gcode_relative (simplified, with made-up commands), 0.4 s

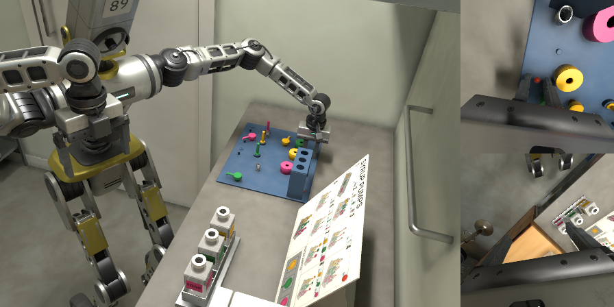R 364 -175 404, 0 0 -100, 0 100 0, 110. L 329 621 22, 0 0 -100, -84 -54 0, 26. Base. Camera 1006 -431 920, -58 55 -60, 67 74 5

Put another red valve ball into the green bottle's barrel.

T2 G91 G1 X0.3 Y-0.2 Z-0.5 A0.0 B0.0 C0.0 S9.4
